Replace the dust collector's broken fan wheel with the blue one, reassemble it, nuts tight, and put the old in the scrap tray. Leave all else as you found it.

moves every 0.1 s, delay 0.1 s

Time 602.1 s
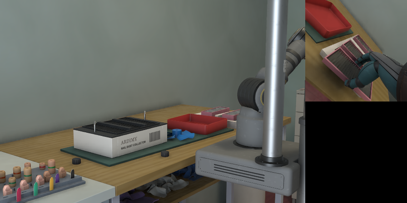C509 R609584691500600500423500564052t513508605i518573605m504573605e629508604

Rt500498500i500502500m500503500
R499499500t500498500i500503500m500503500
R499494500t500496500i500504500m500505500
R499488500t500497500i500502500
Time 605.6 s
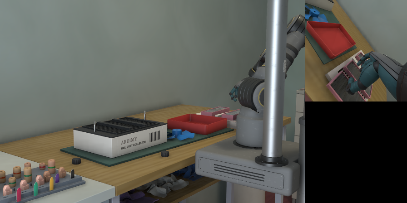C509 R593570680500600500413500550026t513513593i513566593m505536562e623498597

R433494455500479500500t501514494i502487494m500500499
R434494455500479500500t500500499i501496499m500499500
R433494455500479500500t500497500i499503501m500500501
R434494455499479500500i499508502m500500501
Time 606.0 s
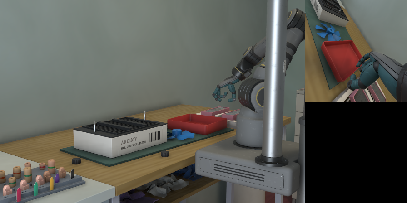C509 R573568667500600501405500530017t513518590i514559590m505536562e618493592

R433494455499479501500
R434495455499479501500
R433495455499479501500
R434494455500479500500
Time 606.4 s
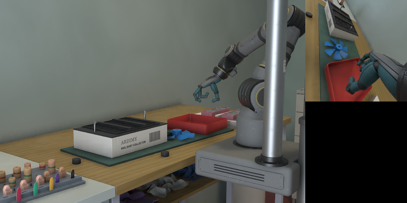C509 R552566654500600500400500508026t513513591i513566591m505536562e614491591

R434494455500478500500
R434494455500479500500e477494515
R434494455499479501500e472495517
R433494455499479501500
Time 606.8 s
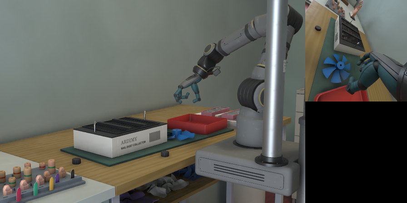C509 R532565641501600500401501486026t513513591i513566591m505536562e609489594

R433494455500479501500
R434494455500479501500
R434494456500479501500
R434494455500479500500
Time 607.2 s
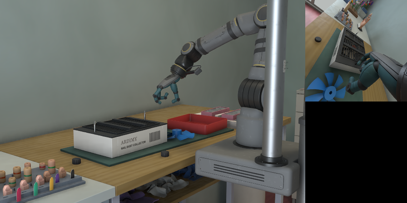C509 R512563627500600500406500465026t513513591i513566591m505536562e599488600

R433494455500479500500
R433494454500479500500
R433494454500479501500
R434496454500479501500
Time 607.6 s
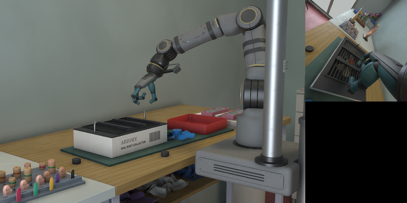C509 R492561615501600500416500445026t513513591i513566591m505536562e585490608

R436500456500480501500
R445509461500482500500
R458521470500486500500
R473529480
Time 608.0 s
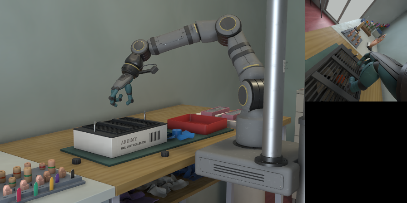C509 R473561602501600500429500430026t513513591i513566591m505536562e568497615

R485531489500495501500
R494525495
R498515498
hold
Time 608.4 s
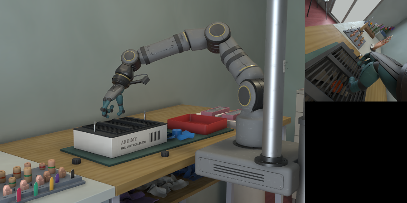C509 R468570598500600500434500425026t513513591i513566591m505536562e559503617

hold
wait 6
R501499501
hold
hold
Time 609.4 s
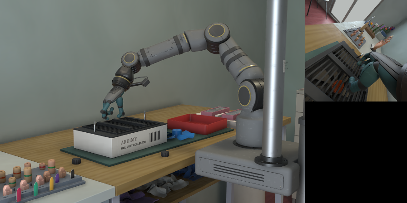C509 R468571598500600500434500425026t513513591i513566591m505536562e559503618

hold
R501503500t500503500i500497500
R501507501499500501500t500505500i500495500
R500511501
R500513501498501502500i501495500
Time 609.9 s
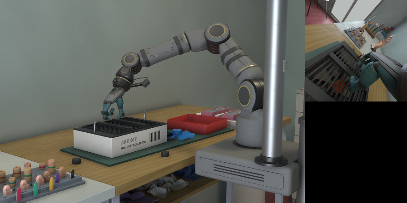C509 R468572598499600499434499425021t513516591i514563591m505536562e559503618

R500514500i501495500
R501513500t501501500i501495500
R500510500t501502500i500495500
R500508501t501504500i500495500
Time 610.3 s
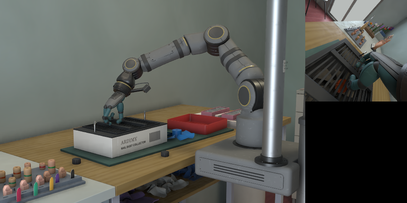C509 R468576598498600498433497426016t514518591i515557591m505536562e559505620

Ri500495500
Rt500504500i500495500
Rt500504500i500495500
Rt500504500i500495500
